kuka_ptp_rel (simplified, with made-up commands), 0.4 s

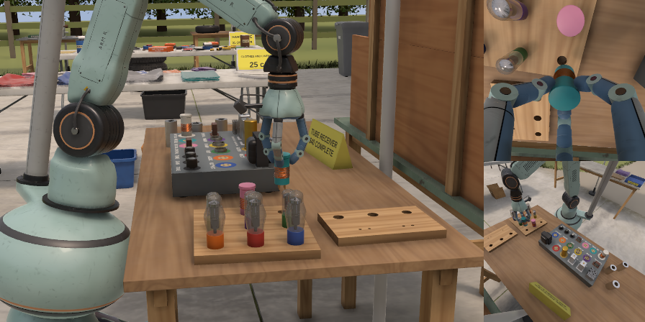R joints 44 4 112 9 57 -92, 284 -270 136, -1 1 -100, 73 68 0, 26, tips 0 -21 146, 18 10 146, -19 11 146. Torso joints 148. Base. Camera -421 -1279 459, 50 83 -26, 85 -52 -2

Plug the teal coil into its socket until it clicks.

PTP_REL {A1 -6.40, A2 -6.61, A3 -4.42, A4 -1.77, A5 10.03, A6 8.52}
GRIP(11.4)
